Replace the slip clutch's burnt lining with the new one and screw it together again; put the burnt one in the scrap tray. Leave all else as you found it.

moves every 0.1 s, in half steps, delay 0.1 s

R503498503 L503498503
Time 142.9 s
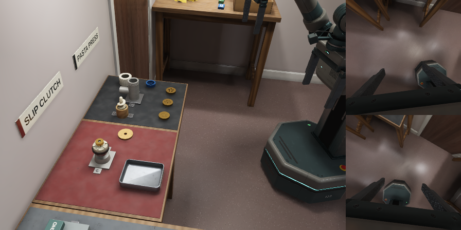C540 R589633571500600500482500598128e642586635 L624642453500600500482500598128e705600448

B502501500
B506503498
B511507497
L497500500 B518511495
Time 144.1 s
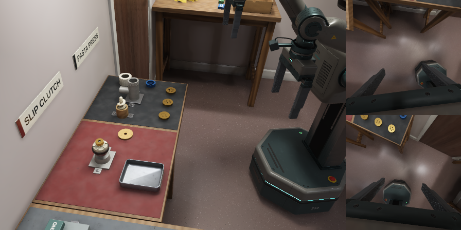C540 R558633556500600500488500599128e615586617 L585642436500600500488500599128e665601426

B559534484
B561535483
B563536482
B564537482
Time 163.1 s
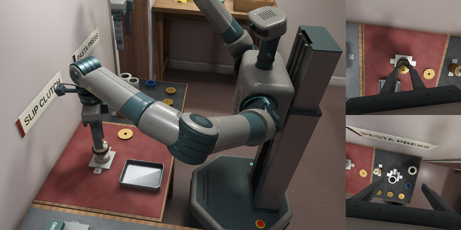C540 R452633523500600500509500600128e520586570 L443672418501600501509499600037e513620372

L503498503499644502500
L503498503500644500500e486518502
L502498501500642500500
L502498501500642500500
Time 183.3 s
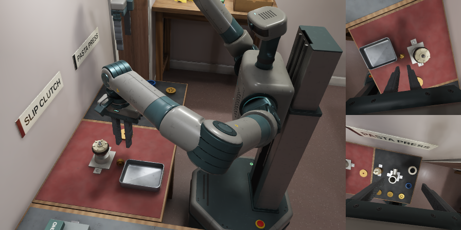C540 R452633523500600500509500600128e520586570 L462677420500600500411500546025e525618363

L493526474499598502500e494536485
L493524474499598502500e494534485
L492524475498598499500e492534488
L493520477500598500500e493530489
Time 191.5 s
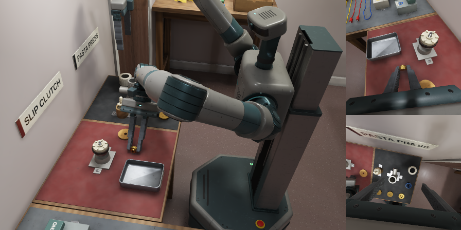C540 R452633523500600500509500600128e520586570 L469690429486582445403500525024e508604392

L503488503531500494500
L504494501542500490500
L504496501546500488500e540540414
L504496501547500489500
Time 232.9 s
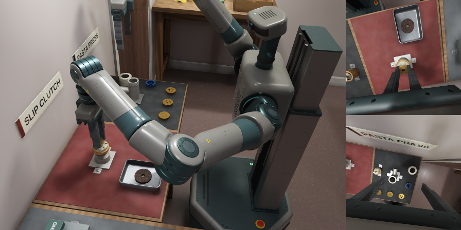C540 R452633523500600500509500600128e520586570 L443672418500600500481500402024e506634370

L502500501500368500500e506480502
L503498503500358500500
L503496503500356500500
L503496503500358500500e505484504
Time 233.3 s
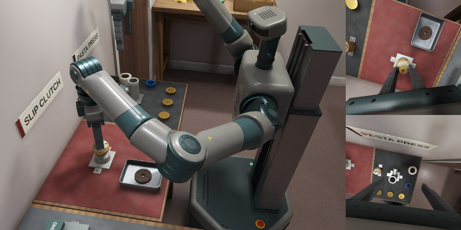C540 R452633523500600500509500600128e520586570 L443672418500600500550500414037e508632370

L502496501500358500500
L502496501500356500500
L503496503500356500500e503482505
L503496503500356500500
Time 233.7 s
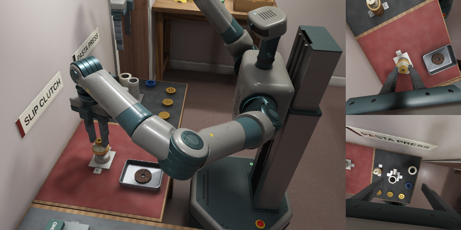C540 R452633523500600500509500600128e520586570 L443672418500600500598500479037e509629370

L503496503500358500500
L502498501500356500500e502482507
L502498501500356500500
L502496501500356500500
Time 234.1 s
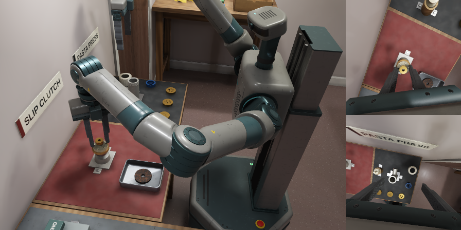C540 R452633523500600500509500600128e520586570 L443672418500600500581500558037e510626371

L503496503500356500500e502482507
L503498503500358500500
L503498503500358500500
L502498501500356500500e504480508
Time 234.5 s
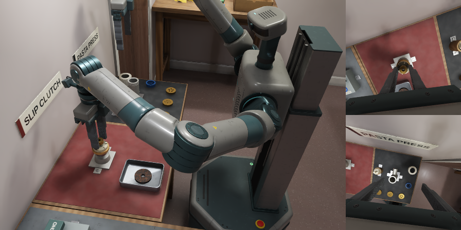C540 R452633523500600500509500600128e520586570 L443672418500600500512500599037e512623371

L502498501500356500500
L502496501500356500500
L503496503500356500500e505478509
L503498503500356500500
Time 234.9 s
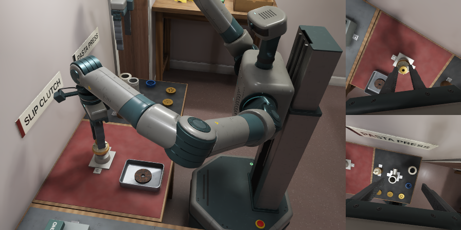C540 R452633523500600500509500600128e520586570 L443672418500600500434500575037e513620372

L502498501500356500500e510474510
L502498501500358500500
L502496501502358501500
L503496503500364500500e507478511
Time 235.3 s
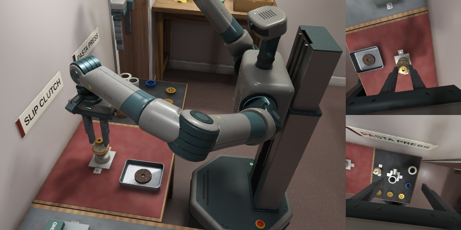C540 R452633523500600500509500600128e520586570 L443672418500600500400500502037e514615373

L503496503500402500500
hold
hold
L502498501499496502463
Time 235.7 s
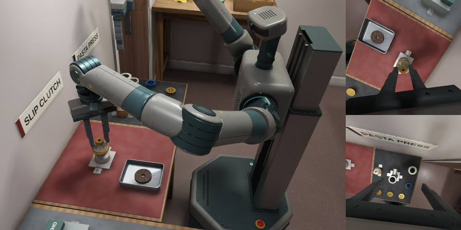C540 R452633523500600500509500600128e520586570 L443672418501600500413501451037e515613374

hold
hold
hold
L502498501500508500500
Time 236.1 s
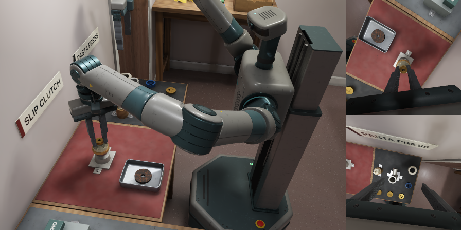C540 R452633523500600500509500600128e520586570 L443672418500600500413500450024e515613374

L502498501500546500500
L502498501500592500500e490518497
L502498501500626500500
L502498501500640500500
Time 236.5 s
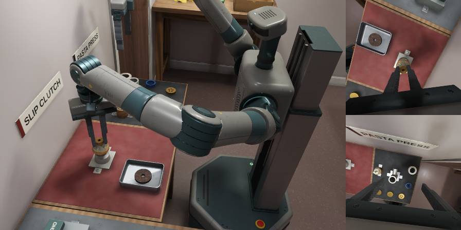C540 R452633523500600500509500600128e520586570 L443672418500600500402500479024e515615373

L502498501500642500500e487526494
L502498501500642500500
L502498501500642500500e490520497
L502498501500644500500
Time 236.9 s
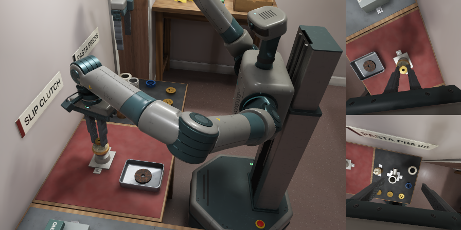C540 R452633523500600500509500600128e520586570 L443672418500600500418500558024e513619372

L502498501500644500500
L502498501500644500500e488522498
L502498501500644500500
L502498501500644500500
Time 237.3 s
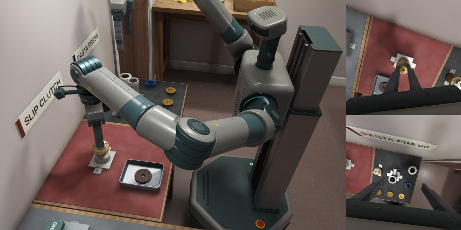C540 R452633523500600500509500600128e520586570 L443672418500600500488500599024e512623371

L502498501500644500500e489516501
L502498501500644500500
L502498501500644500500
L502498501500644500500e490520500
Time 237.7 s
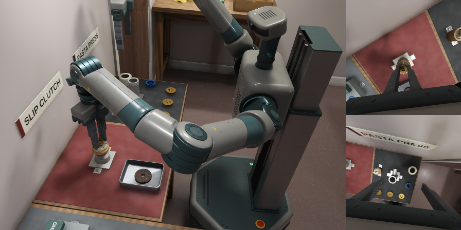C540 R452633523500600500509500600128e520586570 L443672418500600500566500575024e510626371

L502498501500642500500
L502498501500642500500
L502498501500644500500e492516501
L502498501500644500500
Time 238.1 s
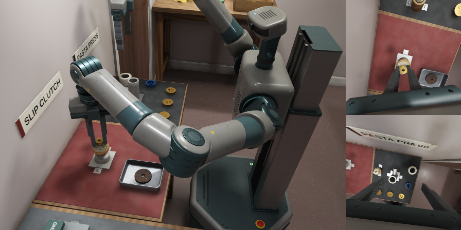C540 R452633523500600500509500600128e520586570 L443672418500600500600500503024e509629370

L502498501500644500500
L502498501500644500500e490516502
L502498501500644500500
L502498501500644500500e493512502
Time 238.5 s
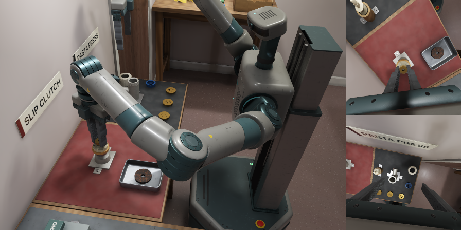C540 R452633523500600500509500600128e520586570 L443672418500600500569500427024e508632370

L502498501500644500500
L502498501500636500500
L502498501500596500500
L502498501500552500500
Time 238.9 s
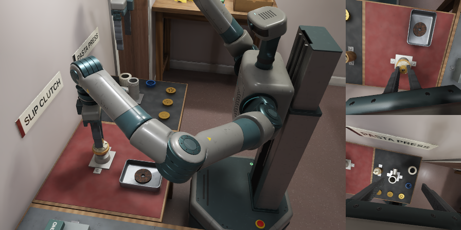C540 R452633523500600500509500600128e520586570 L443672418500600500495500400024e507634370

hold
hold
hold
hold
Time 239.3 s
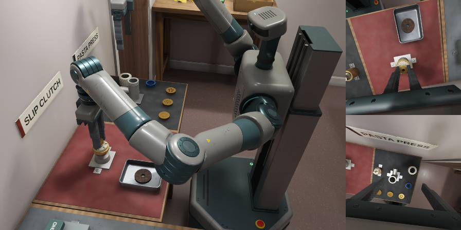C540 R452633523500600500509500600128e520586570 L443672418500600500481500402024e507635370

L502498501500454500512e509474502
L502498501500406500500e513464503
L503496503500370500500
L505496504500360500500
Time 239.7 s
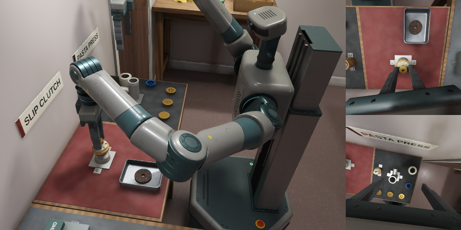C540 R452633523500600500509500600128e520586570 L443672418500600500521500402036e508630370

L503496503500358500500e505484504
L502498501500356500500
L502496501500356500500e506480505
L503498503500356500500
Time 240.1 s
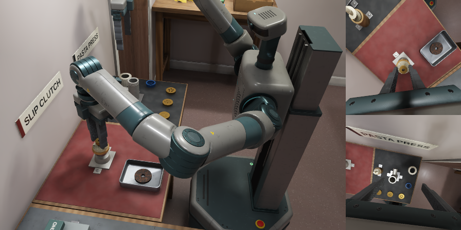C540 R452633523500600500509500600128e520586570 L443672418500600500586500450036e510628370

L503496503500356500500e505478507
L503498503500356500500
L502496501500356500500
L502498501500358500500e502482507
